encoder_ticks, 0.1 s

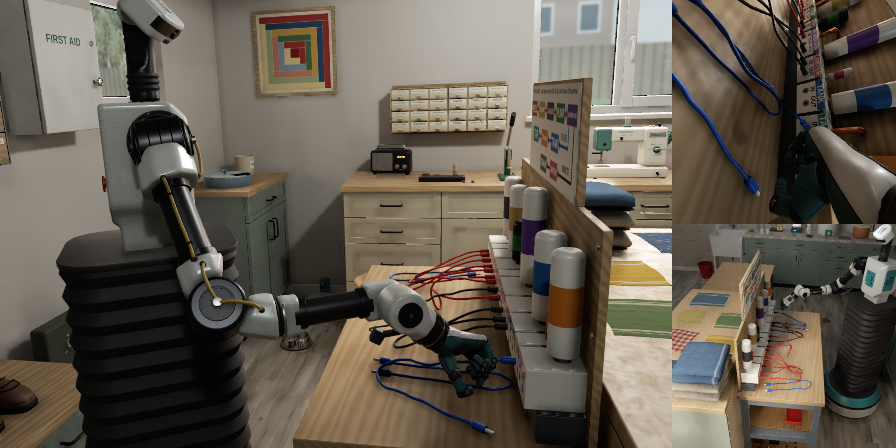R joints 6 35 85 33 -44 -43, 506 -492 65, 27 -45 -85, 86 50 1, 13, tips 17 27 106, 17 67 108, 6 44 74, -10 40 66, -21 39 59. Torso joints 425. Base. Camera -15 -1289 593, 30 93 -22, 95 -32 -4
2119,2445,3017,2422,1545,1560,13,17,27,106,17,67,108,6,44,74,-10,40,66,-21,39,59,425,0,0,2048

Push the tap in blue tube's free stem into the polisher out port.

2101,2445,3010,2376,1560,1634,13,17,27,106,17,67,108,6,44,75,-10,40,66,-21,39,59,425,0,0,2048
